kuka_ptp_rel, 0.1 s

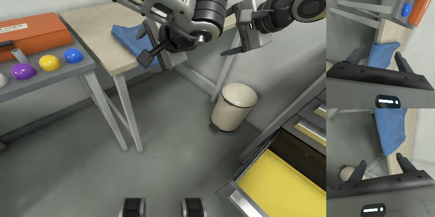R joints 108 59 -102 109 80 -41 -69, 555 -176 541, 67 42 -61, 48 39 79, 86. L joints 124 -2 -118 95 -97 94 39, 489 43 526, 60 50 -62, 48 39 79, 85. Torso joints 227. Base. Head 0 50. Camera 117 0 730, 64 0 -77, 0 -100 0

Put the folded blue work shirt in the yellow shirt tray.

R: PTP_REL {A1 -0.94, A2 -0.62, A3 -0.04, A4 -0.88, A5 -0.84, A6 1.36, A7 0.29}
L: PTP_REL {A1 -0.54, A2 -0.88, A3 -0.60, A4 -1.20, A5 -0.61, A6 -0.11, A7 -0.20}
